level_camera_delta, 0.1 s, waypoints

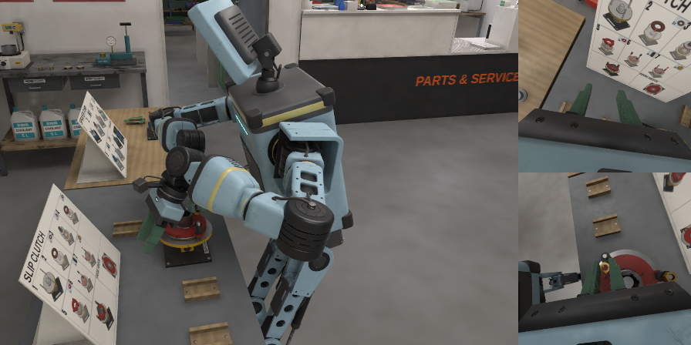R -169 686 1145, 14 81 -57, -97 0 -24, 16. L -248 601 852, -47 86 -22, -43 0 90, 45. Base. Camera 855, 1 44 90, 100 -2 0

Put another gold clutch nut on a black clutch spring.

R502501494501501499496 L500501500500501500500 B499500500
